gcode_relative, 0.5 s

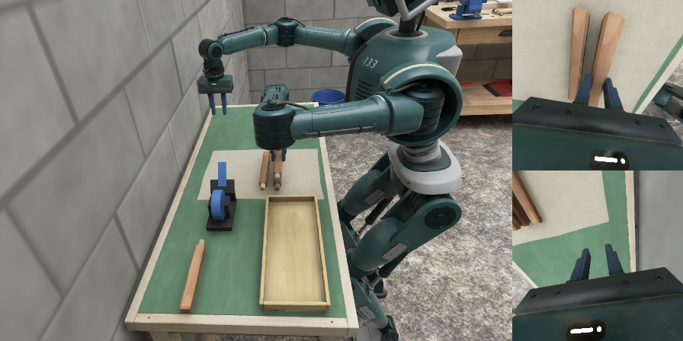R 568 -153 953, 0 1 -100, 100 -1 0, 28. L 362 3 860, 1 3 -100, -100 2 -1, 23. Base. Camera 319 936 1467, 10 -81 -57, -99 -8 -7

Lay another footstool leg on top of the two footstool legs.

T2 G91 G1 X0.2 Y-1.3 Z-11.1 A-0.2 B0.0 C0.0 S37.8
